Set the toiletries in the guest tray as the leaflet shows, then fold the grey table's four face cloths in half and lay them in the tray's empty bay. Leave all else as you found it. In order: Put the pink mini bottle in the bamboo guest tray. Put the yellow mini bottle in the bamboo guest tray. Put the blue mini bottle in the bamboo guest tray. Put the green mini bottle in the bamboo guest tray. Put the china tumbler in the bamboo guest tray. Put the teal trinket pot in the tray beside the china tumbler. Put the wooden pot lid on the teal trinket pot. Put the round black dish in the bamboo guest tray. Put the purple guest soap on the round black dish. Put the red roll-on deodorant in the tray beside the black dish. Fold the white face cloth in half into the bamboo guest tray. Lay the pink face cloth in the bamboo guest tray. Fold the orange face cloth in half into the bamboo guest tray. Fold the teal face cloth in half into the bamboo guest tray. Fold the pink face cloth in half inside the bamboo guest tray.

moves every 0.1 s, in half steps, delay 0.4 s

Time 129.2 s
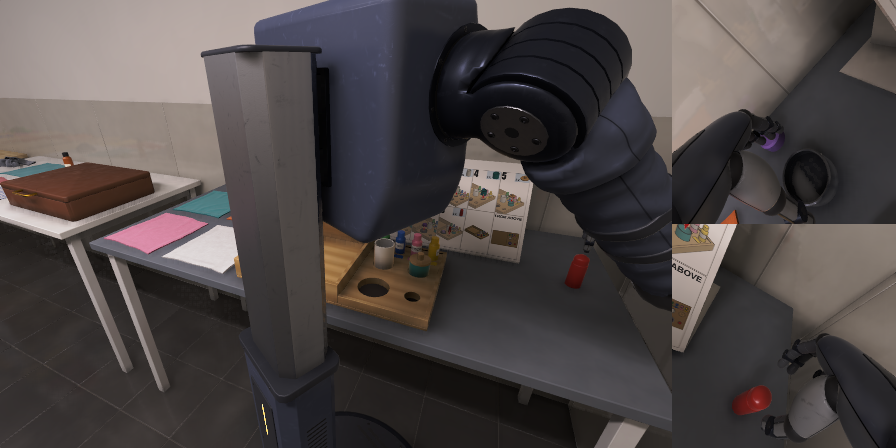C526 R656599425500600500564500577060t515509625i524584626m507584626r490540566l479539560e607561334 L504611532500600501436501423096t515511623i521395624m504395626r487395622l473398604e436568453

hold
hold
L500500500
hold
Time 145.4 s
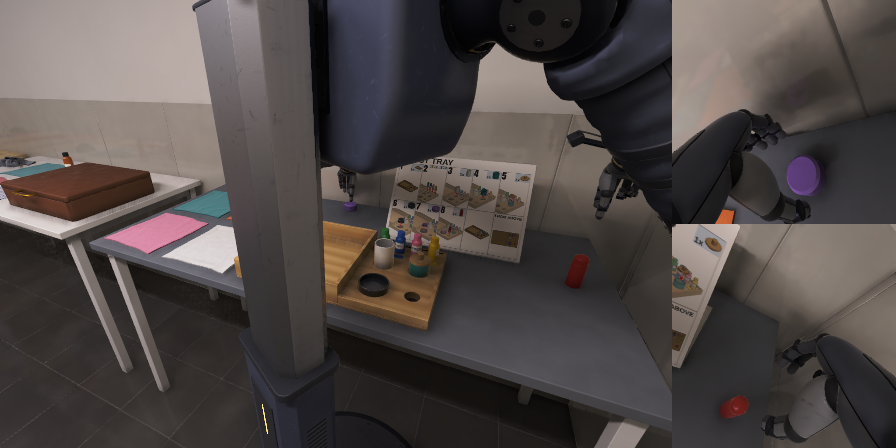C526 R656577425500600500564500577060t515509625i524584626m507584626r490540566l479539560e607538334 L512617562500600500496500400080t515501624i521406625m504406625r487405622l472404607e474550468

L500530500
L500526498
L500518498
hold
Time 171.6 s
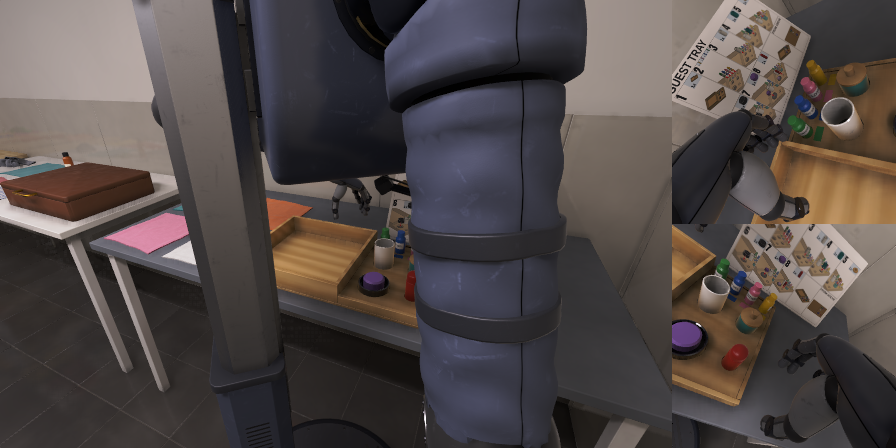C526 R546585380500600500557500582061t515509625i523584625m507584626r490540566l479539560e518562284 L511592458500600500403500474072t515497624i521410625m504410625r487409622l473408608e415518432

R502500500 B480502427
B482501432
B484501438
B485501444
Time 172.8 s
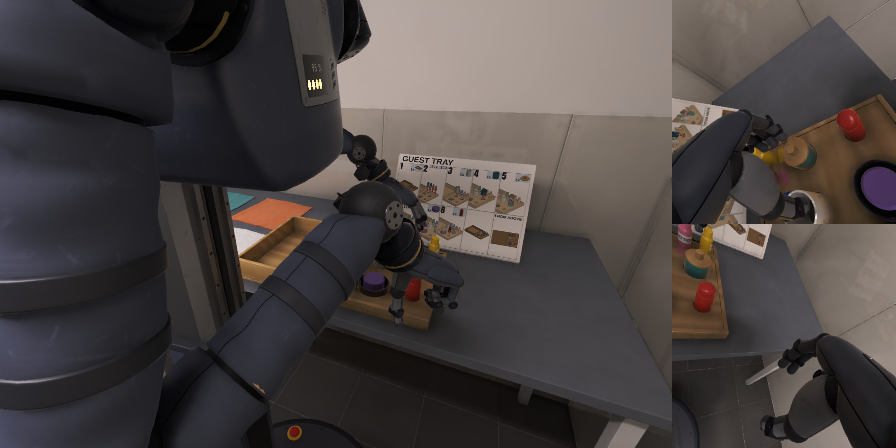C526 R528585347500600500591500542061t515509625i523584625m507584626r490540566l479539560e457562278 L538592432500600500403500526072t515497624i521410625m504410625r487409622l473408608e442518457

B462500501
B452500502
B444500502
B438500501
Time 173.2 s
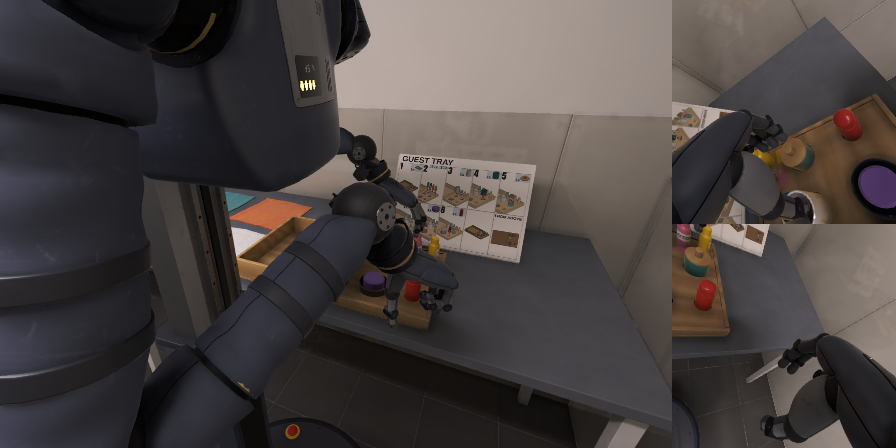C526 R524586348499600501591500542061t515509625i523584625m507584626r490540566l479539560e451562280 L534593433499600500404499527072t515497624i521410625m504410625r487409622l473408608e437517459

B435500500
B435500499
B438500499
B442500499
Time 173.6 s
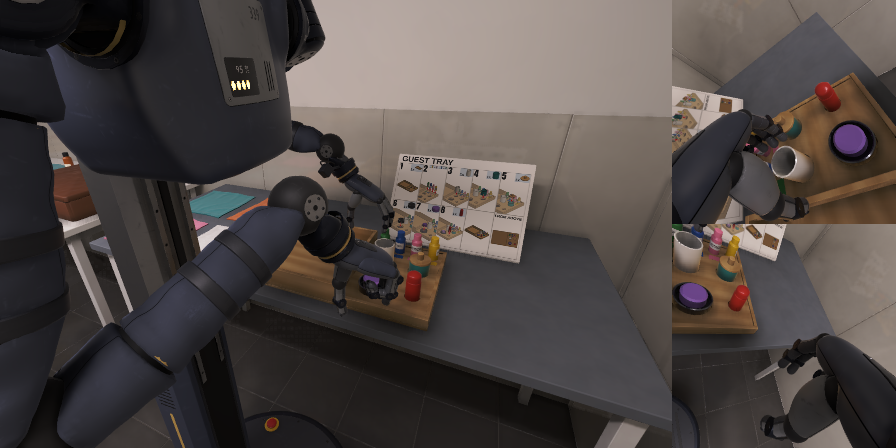C526 R501585356500600500591500542061t515509625i523584625m507584626r490540566l479539560e429562287 L511592441500600500404500527072t515497624i521410625m504410625r487409622l473408608e415517466

B449500499
B459500499
L504500499500498500500 B470500500
B482500500
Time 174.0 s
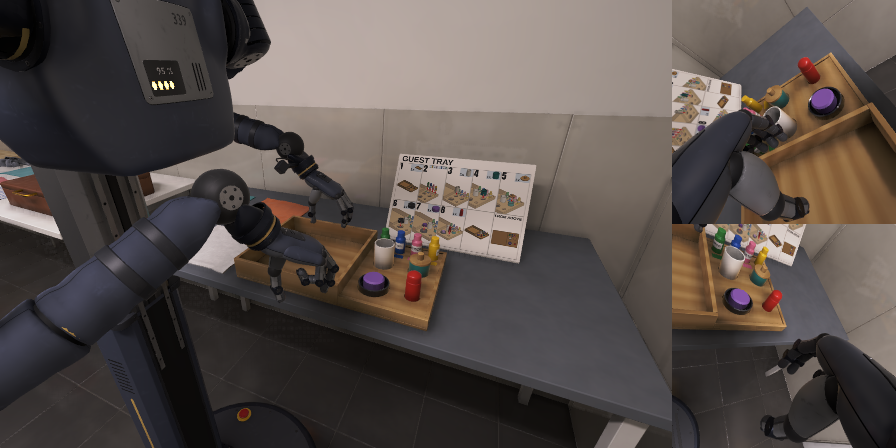C526 R476585364500600500591500541061t515509625i523584625m507584626r490540566l479539560e404562296 L485592449500600500404500527072t515497624i521410625m504410625r487409622l473408608e391517475

B494500501
B499500504
B499500510
B497500519
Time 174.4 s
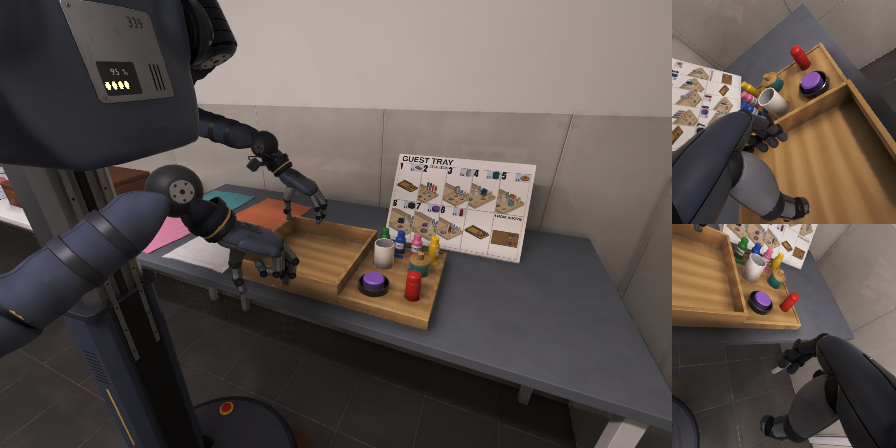C526 R462585369500600500591500541061t515509625i523584625m507584626r490540566l479539560e391562300 L472592454500600500403500526072t515497624i521410625m504410625r487409622l473408608e377517479

L496500501 B495500527
B493500535
R498500502 L496500501 B492500542
B491500550
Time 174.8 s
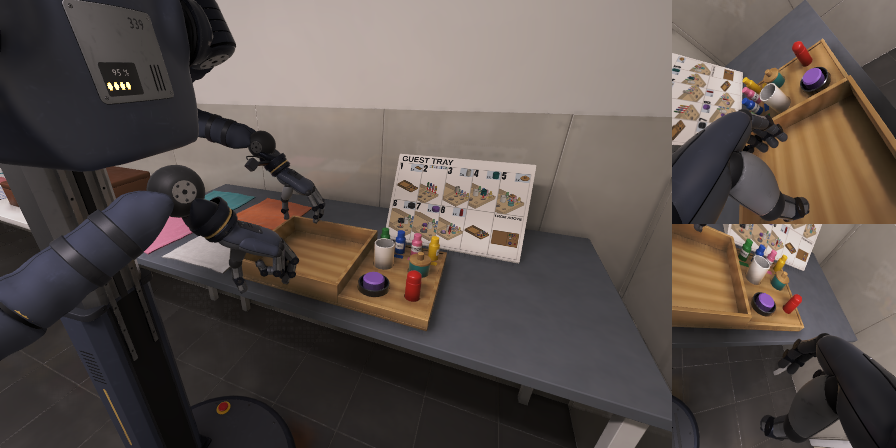C526 R463586371500600500590500544061t515509625i523584625m507584626r490540566l479539560e393562300 L470592456500600500403500523072t515497624i521410625m504410625r487409622l473408608e373517478

R502500500 B490499556
B489499561
B488499566
B487499571
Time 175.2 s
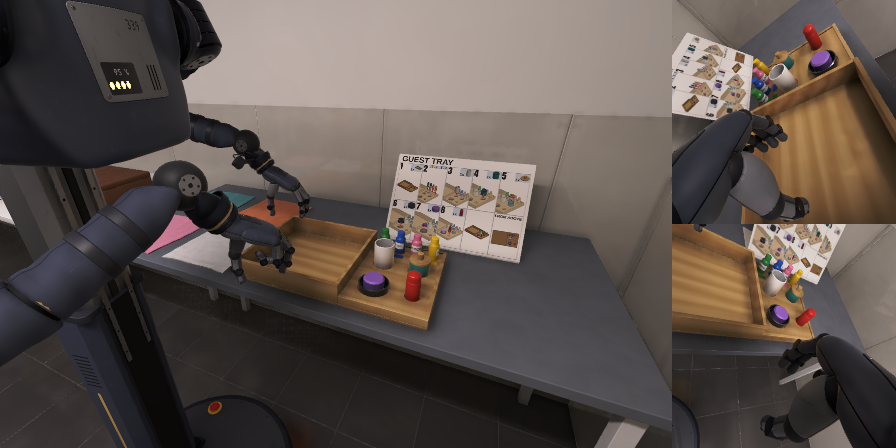C526 R460585380500600500584500555061t515509625i523584625m507584626r490540566l479539560e399562301 L457592465500600500401500511072t515497624i521410625m504410625r487409622l473408608e358517475

R498500500 B486499575
Le499502496 B486499579
L498500500 B486499582
R500500500 B485499584
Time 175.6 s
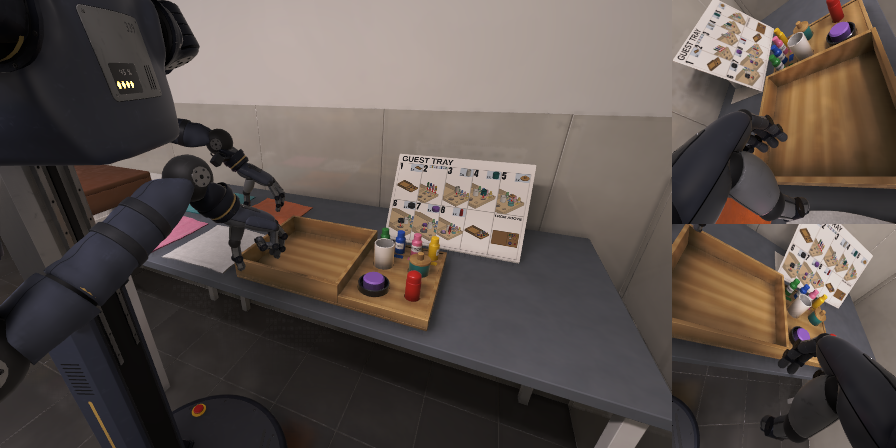C526 R455585393500600500572500570061t515509625i523584625m507584626r490540566l479539560e410562304 L435592476500600500400500492072t515497624i521410625m504410625r487409622l473408608e336517467

B484499585
B484498587
R498498500500498500500 B484498588
B484498586
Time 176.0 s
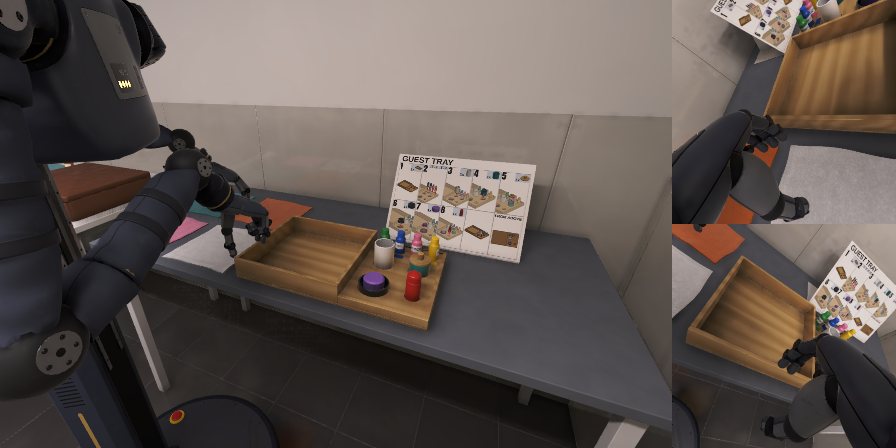C526 R444585407500600500553500585061t515509625i523584625m507584626r490540566l479539560e422562311 L405593483500600500405500468072t515497624i521410625m504410625r487409622l473408608e312517451

B485498583
R502500498 B486499581
B486499578
B486499576
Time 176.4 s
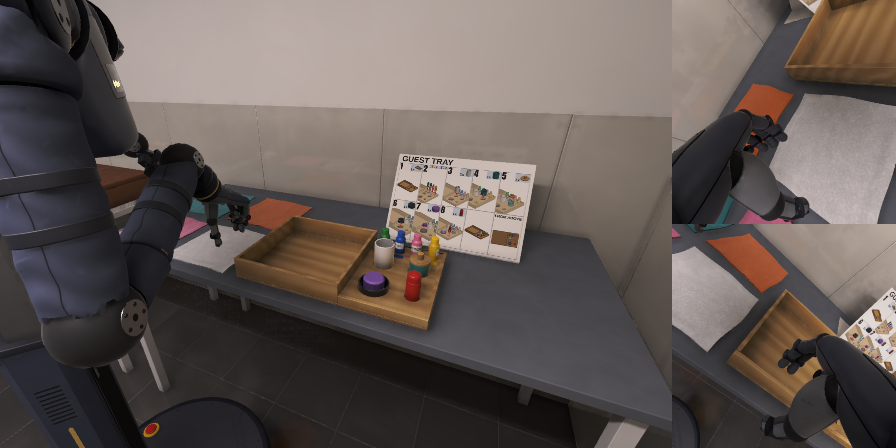C526 R429585420500600500529500596061t515509625i523584625m507584626r490540566l479539560e433562320 L372593483500600500416500445072t515497624i521410625m504410625r487409622l473408608e290517428

B487499572
B488499567
B488499562
B489499556
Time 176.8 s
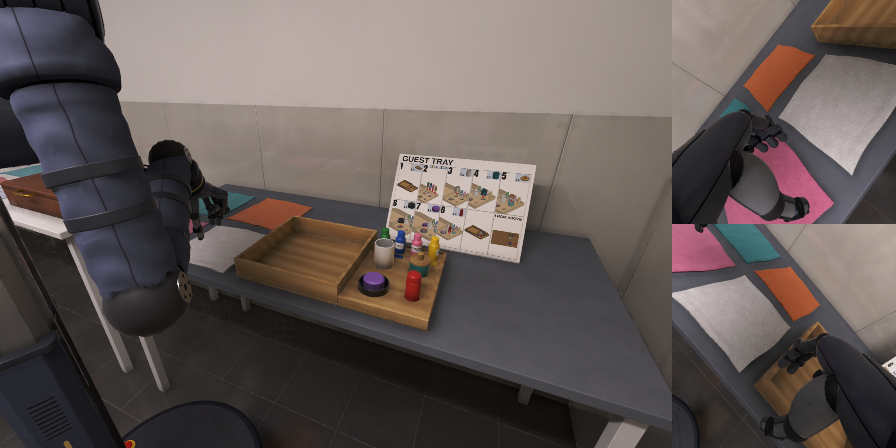C526 R414585427500600500506500600061t515509625i523584625m507584626r490540566l479539560e440562332 L343593476500600500431500427072t515497624i521410625m504410625r487409622l473408608e276517403

L502500500 B491499550
B492499544
L502500502 B493499537
R502500500500502500500 B495499529
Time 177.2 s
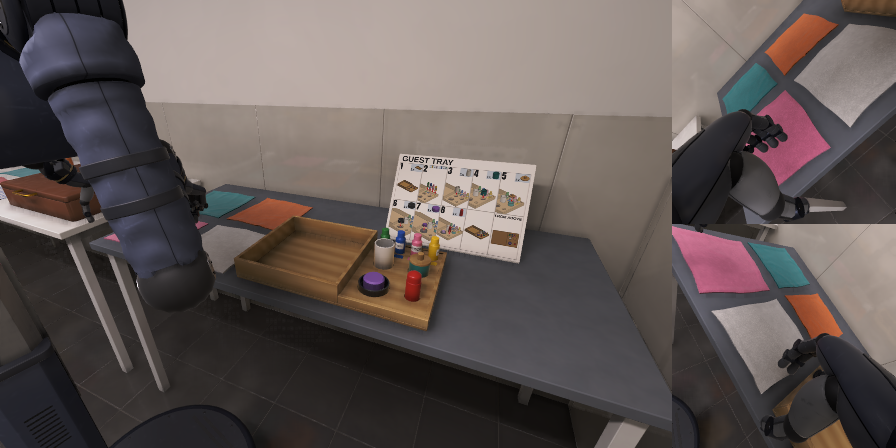C526 R400585430500600500487500599061t515509625i523584625m507584626r490540566l479539560e444562341 L321592465500600500446500416072t515497624i521410625m504410625r487409622l473408608e269517380

B496499522
L502500500 B497499515
R502500500 L504500501 B499499507
hold
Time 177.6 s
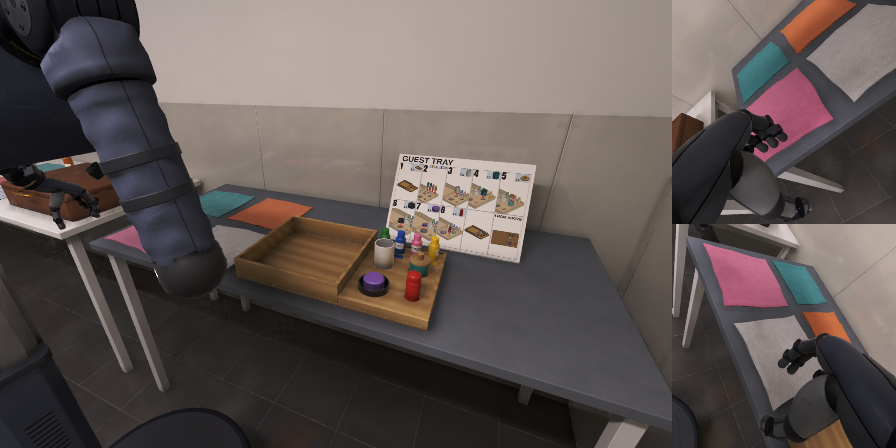C526 R391585431500600500476500597061t515509625i523584625m507584626r490540566l479539560e445562347 L310592456500600500456500410072t515497624i521410625m504410625r487409622l473408608e267518367

hold
hold
hold
hold
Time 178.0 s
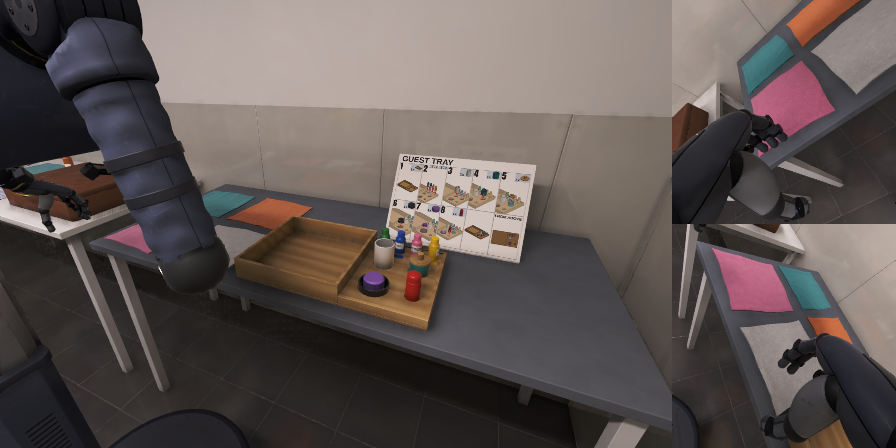C526 R389585431500600500474500597061t515509625i523584625m507584626r490540566l479539560e445562349 L307592454500600500459500409072t515497624i521410625m504410625r487409622l473408608e267518363

Ri500501500 B500500500
Rt500497500i500505501m500502500r500499502
Rt500490500i499510501m499508500r500497515l501498508
Rt500483500i498516500m498516501r497515543l500504531
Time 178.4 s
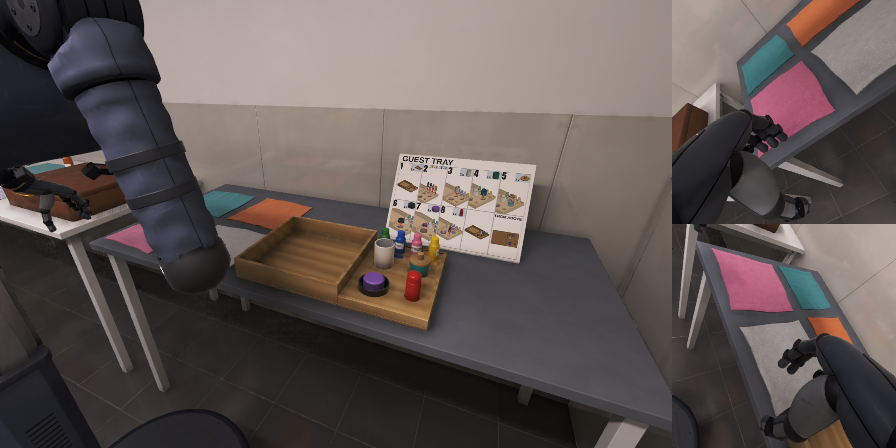C526 R390585431500600500474500597061t515509625i523584625m507584626r490540566l479539560e445562349 L307592454500600500459500409072t515497624i521410625m504410625r487409622l473408608e267518364

Rt500482498i498515498m498519499r496551553l496530547
Rt500488498m498514499r496566538l493559537
Ri499505499r499547514l494558514
Rr501524500
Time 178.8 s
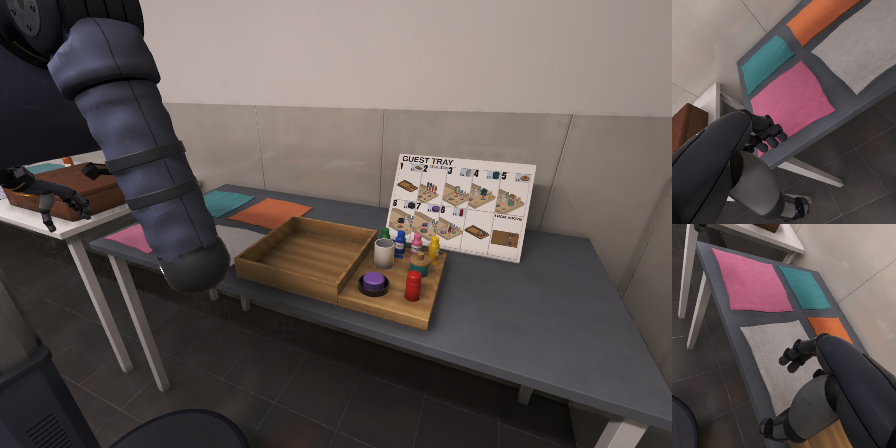C526 R390585431500600500474500597086t515496625i522598626m505596627r489542596l478537580e445562349 L307593454500600500459500409072t515497624i521410625m504410625r487409622l473408608e267518364

Rr501510499l499515493
R502500502t500506501i500490501m500494500r501496499l500490503 L502500500t500494500i500505500m500505500r500504500l500505501
R503500505500502500500t500512501i500484501m500488500r500490499l500490504 L509498506l500505501e508514499
R506498511500504500500t500515501m500488500l499488503 L520496512500502500500m500505500r500504500l500505501e518530501
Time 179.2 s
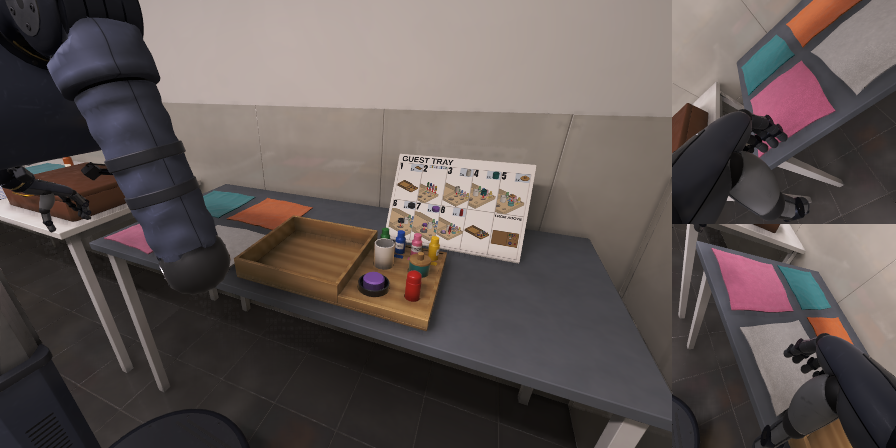C526 R390585431500600500474500597096t515488623i521605624m504606625r487600623l473597606e445562349 L307593454500600500459500409072t515497624i521410625m504410625r487409622l473408608e267518364

R513498519500506502500t500513500i500489500m500488500r500489500l499497500 L533494520t500495500i500504500m500504500r500504500l499500499e527546507
R518498526500508502500t500512500i500495500m500488500r500488500 L546494527498504498500t500494500m500502500r500504500l499499499e525554519
R523498533500510502500t500506500i500495500m500489500r500495500l500499500 L559492535498506498500t500499500i500501500r500501500l499497498
R525498541500512502500t500506500i500496500m500495500r500495500l500499500 L568490541498506498500t500495500i500503500m500502500r500502500l499498498
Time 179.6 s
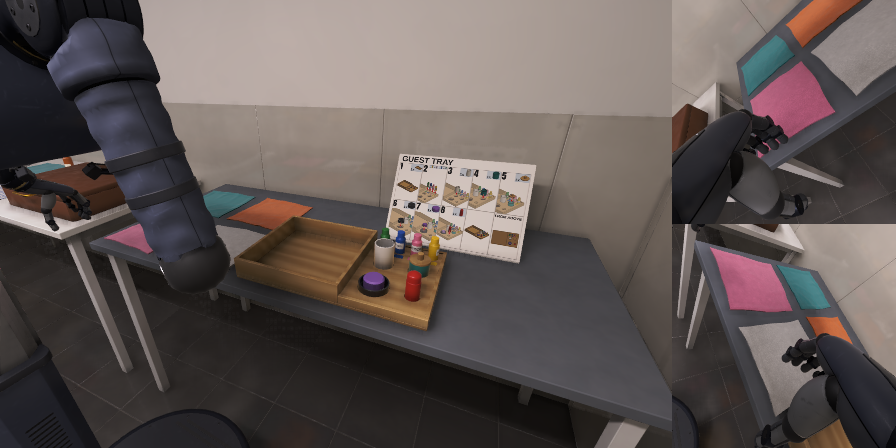C526 R390585433500600500476500597077t515501624i521590625m504594625r487594622l473586610e445562350 L310592456500600500458500409062t515492624i521415625m504415626r488413622l473417611e269521364

R530496548502514502500t500502500i500498500m500501500 L573488544498506498500t500501500i500501500m500501500l499497499
R533496553502514502500t500511500i500495500m500499500 L575488544498506498500l499498499
R535496555500516502500t500501500i500499500m500499500 L577488545498506498500l500499499e521558575
R537496555499518504500m500498500 L577488545498508498500l500500499e522554581
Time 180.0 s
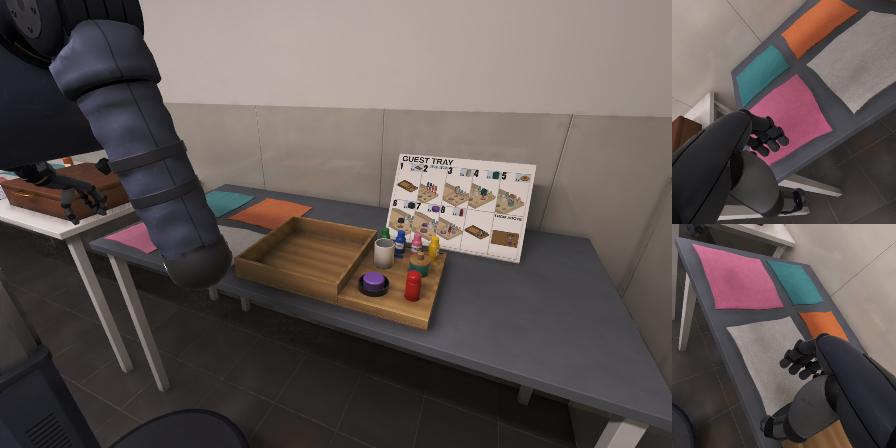C526 R395585439498600500482500598060t515509624i521584625m504583625r487586622l472585609e445563354 L321591462501600499455500411056t515488624i521417625m504417626r488416622l473417611e274534371

R537496555501518504500 L575488544498508498500
R535496555502516502500e505496540 L575488544499506496500
R535494555500516502500e524488549 L577488545499506496500
R537494555500516502500e524488549 L579486545498506498500
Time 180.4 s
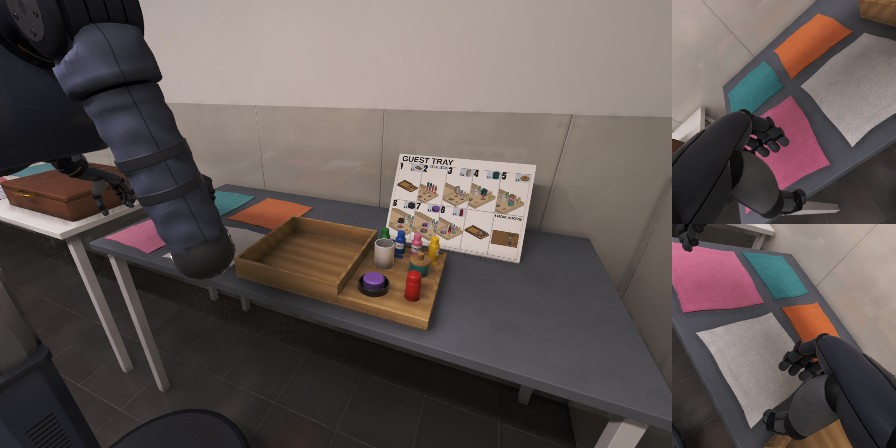C526 R402584450496600500494500600054t515514624i521582625m504583625r487583622l472585609e444563361 L338588472503600498451499413056t515489624i521418625m504418626r488417622l473416609e280547386

R537496555502516502500e522486545 L577488545500506498500
R533496553501516504500e527484543 L575488544501506496500
R529496544502514502500e519486538 L572488542499506496500
R524496537500512502500e507490530 L568488539498506498500
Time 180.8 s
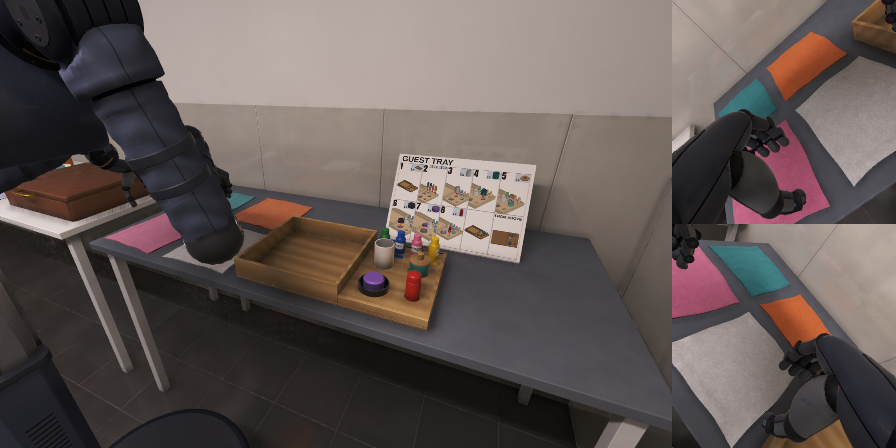C526 R409583462494600500506500600056t515512624i521582625m504583625r487583622l472585609e447561371 L354586481505600496447499415056t515489624i521418625m504418626r488417622l472415609e290557403

R519496530500510502500e506490523 L557490533498506498500
R516498523500508500500e513490521 L544492526
R511500516500506500500e516490515 L529496518500502498500
R508498510e514492511 L519496509
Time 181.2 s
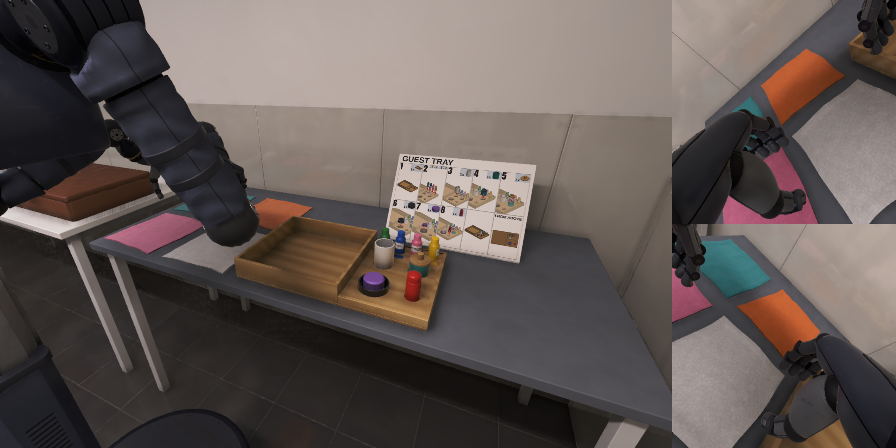C526 R415582472492600501516500599056t515512624i521582625m504583625r487583622l472585609e451558379 L370583491506600495443500418056t515489624i521418625m504418626r488417622l472415609e302562417

R503498505e509496504 L508498503
R500500500
hold
hold
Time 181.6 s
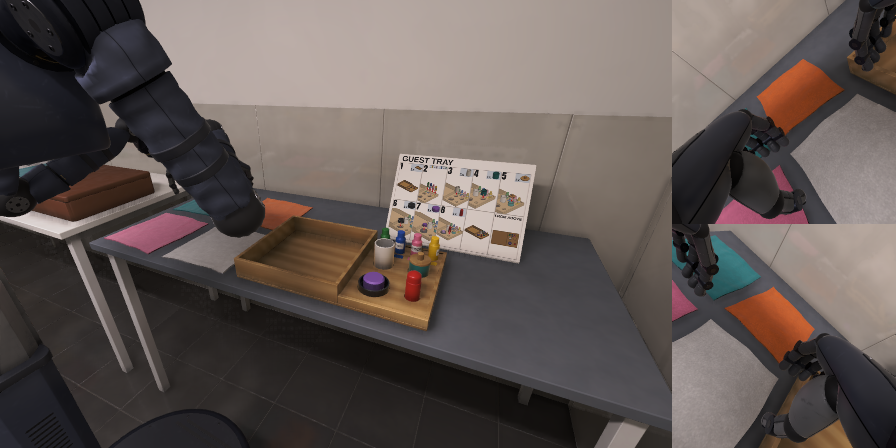C526 R418582476492600502521500598056t515512624i521582625m504583625r487583622l472585609e453556383 L377582495507600495441500419056t515489624i521418625m504418626r488417622l472415609e308562424

R500502500
R500510500e500510498 L500508500e500508502
R500522500e500522498 L500522500e500522502
R500534500e500536498 L500536500e500536500
R500546500e500542498 L500546500e498542498
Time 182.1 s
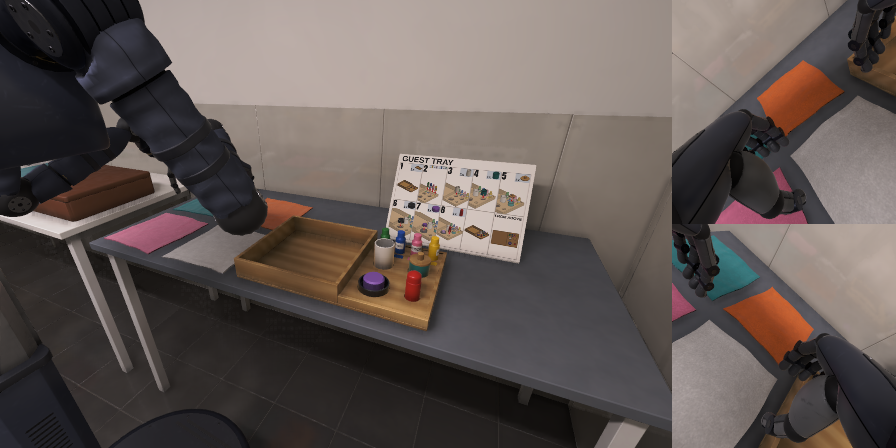C526 R418582477492600502521500598056t515512624i521582625m504583625r487583622l472585609e454556383 L377582495507600495441500419056t515489624i521418625m504418626r488417622l472415609e308563424

R500552500e499546496 L500552500e499544496
R500550500e499544496 L500552500e498542498
R498544500e500542498 L500546500e500542498
R498542500e500542498 L500540500e500542500
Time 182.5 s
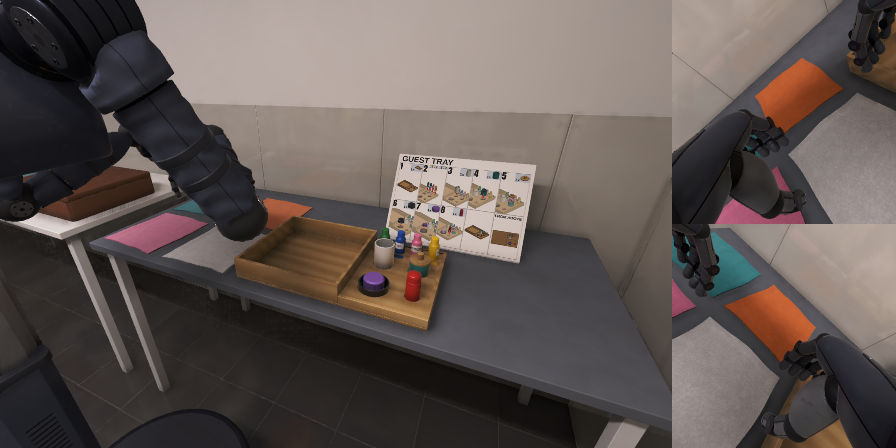C526 R418589477492600502521500598056t515512624i521582625m504583625r487583622l472585609e453562382 L377589495507600495441500419056t515489624i521418625m504418626r488417622l472415609e308569423

R500540500e500542498 L500540500e500542500
R500540500e500542500 L500540500e500542500
R500540500e500542500 L500540500e500542500
R500540500e500542500 L500540498e500542500
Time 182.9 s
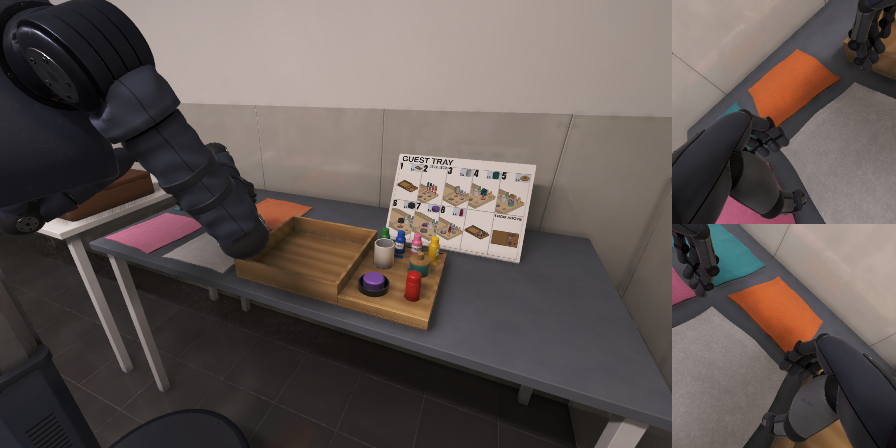C526 R418598477492600502521500598056t515512624i521582625m504583625r487583622l472585609e453572382 L377598495507600495441500419056t515489624i521418625m504418626r488417622l472415609e308578423

R500540500e500542500 L500540500e500542500
R500540500e502542500 L500540500e500542502
R500538500e502542500 L500538500e500542502
R500532500e502540502 L500532500e501542504
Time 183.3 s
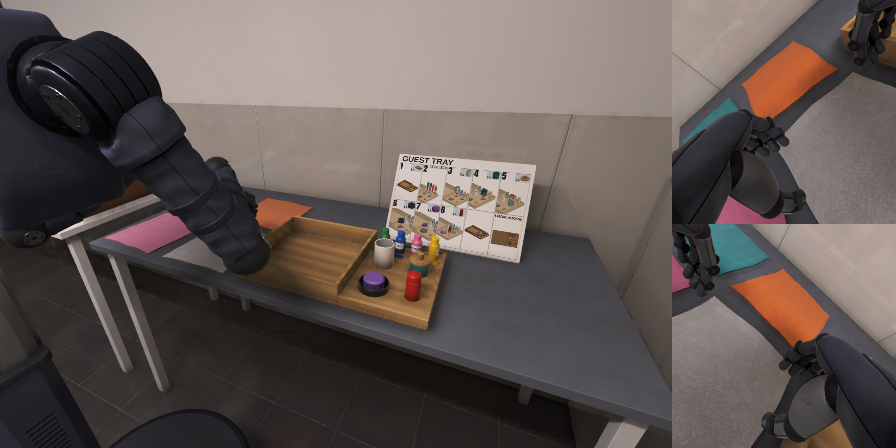C526 R418607477492600502521500598056t515512624i521582625m504583625r487583622l472585609e453581382 L377607495507600495441500419056t515489624i521418625m504418626r488417622l472415609e308587423

R500522500e502532502 L500522500e501532504
R500508500 Le502516502
hold
hold
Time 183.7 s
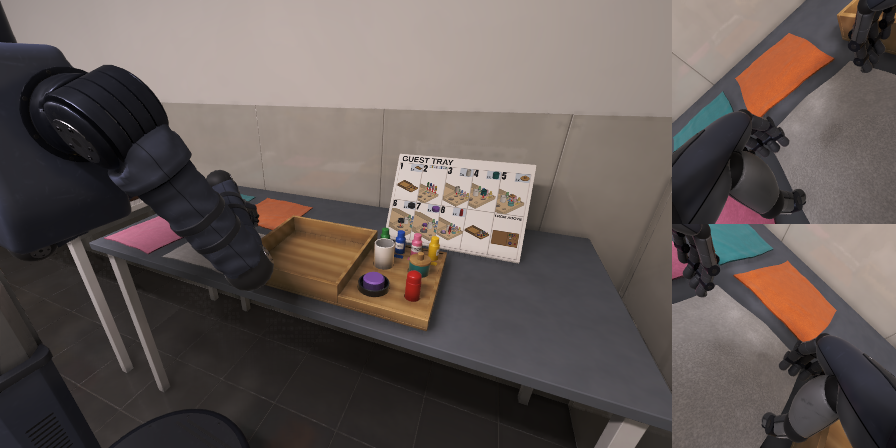C526 R418616477492600502521500598056t515512624i521582625m504583625r487583622l472585609e453590382 L377616495507600495441500419056t515489624i521418625m504418626r488417622l472415609e308596423

hold
hold
R500510500 L500508500
R500518500 L500518500
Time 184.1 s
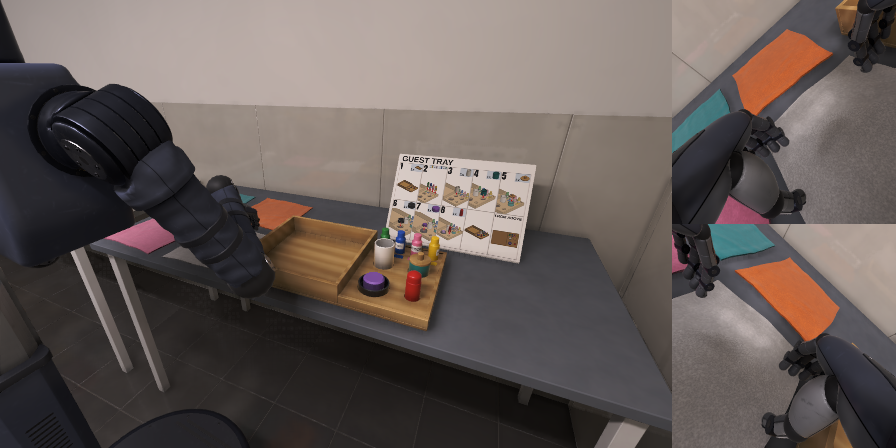C526 R418617477492600502521500598056t515512624i521582625m504583625r487583622l472585609e454591383 L377617495507600495441500419056t515489624i521418625m504418626r488417622l472415609e308598424

R500528498 L500530498
R500536498 L500536498
R500536500 L500534500
R500528500 L500528500
